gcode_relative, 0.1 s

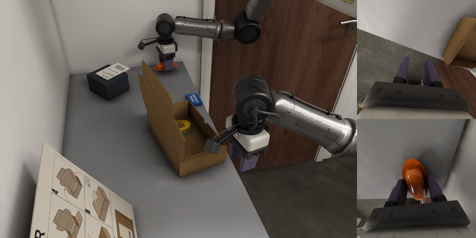R 401 -458 38, 0 0 -100, 2 -100 0, 49. L 435 250 152, 0 1 -100, 9 -100 -1, 34. Base. Camera 743 689 686, -25 -74 -62, -94 33 -1

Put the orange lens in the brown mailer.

T1 G91 G1 X2.1 Y6.6 Z18.7 A0.0 B0.0 C0.0 S39.3
